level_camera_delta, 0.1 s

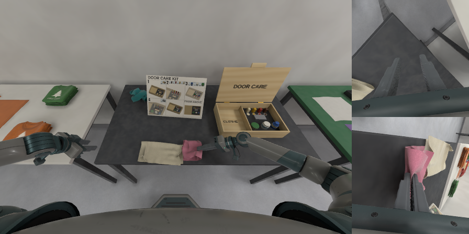R 147 738 323, -83 56 5, -56 -83 3, 3. L -462 630 297, 0 91 42, -82 -24 53, 42. Base. Head 0 52. Camera 771, 0 79 62, 100 0 0

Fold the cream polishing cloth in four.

R499500500500500500501 L500500500 B500500500
